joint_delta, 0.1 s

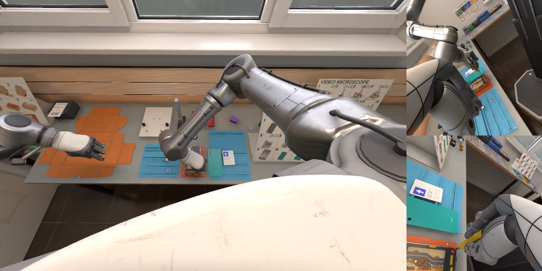R joints 70 19 -108 108 94 -82 -127, 347 -67 113, -5 1 -100, -66 -75 2, 4, tips 17 38 134, 26 59 135, 8 58 135, -11 38 70. L joints 53 79 -88 96 -38 57 67, 451 300 273, -6 -16 -98, 31 94 -17, 0, tips 23 -48 87, 19 -52 135, 6 -47 80, -11 -44 71. Torso joints 909. Base. Head -18 60. Camera 119 -18 828, 47 -16 -87, -31 -95 0

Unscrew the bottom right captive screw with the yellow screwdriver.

R525453444529423456404496t503517494i498491496m499490495r500500500 L500500500500500500500500t500500500i499500500m500500500r500500500 B500500500 E501500
